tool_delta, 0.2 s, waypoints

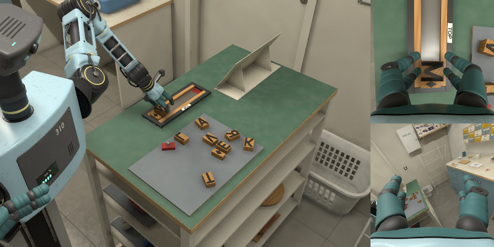R -193 481 305, 89 10 45, 39 34 -85, 112, tips 19 -66 131, 19 66 131, -19 66 131, -19 -66 131. L -93 976 1236, 40 87 27, 73 -13 -67, 45, tips 18 31 131, 19 -30 131, -19 -31 131, -19 31 131. Base. Camera 1032, 0 66 75, 100 0 0

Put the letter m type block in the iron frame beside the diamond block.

R500500501 L497496507500500501501t500500500i500500500m500508499r500492499 B500500500
